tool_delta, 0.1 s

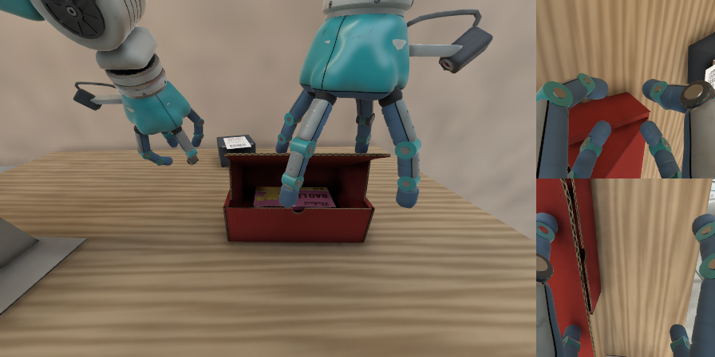R 70 90 197, 0 100 8, -71 5 -70, 126, tips 0 -73 123, 72 0 123, 0 72 123, -73 0 123. L -157 124 341, 0 87 50, -72 -34 60, 42, tips 0 28 123, 28 0 123, 0 -28 123, -28 0 124. Base. Head 0 28. Camera 1061, 0 47 88, 100 0 0

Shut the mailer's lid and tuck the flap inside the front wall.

R512512527500500500500t500501501i500500501m500500501r501500500 L467528514514513501501i500500501m500499500r500500500 B500500500
